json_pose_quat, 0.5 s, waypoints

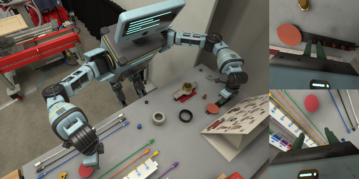R 537 -503 181, 0 0 -100, -90 44 0, 70. L 625 303 35, 0 0 -100, 1 100 0, 17. Base. Camera 818 -472 884, -54 34 -77, 57 82 -4
{"right": {"position": [0.537, -0.503, 0.181], "rotation": [0.000, -0.529, 0.849, 0.000], "gripper": 0.070}, "left": {"position": [0.625, 0.303, 0.035], "rotation": [0.001, -0.004, -1.000, 0.001], "gripper": 0.017}, "base": [0.000, 0.000, 0.000]}

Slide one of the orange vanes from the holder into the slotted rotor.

{"right": {"position": [0.536, -0.503, 0.182]}, "left": {"position": [0.626, 0.302, 0.034], "rotation": [0.000, -0.004, -1.000, 0.001], "gripper": 0.003}}
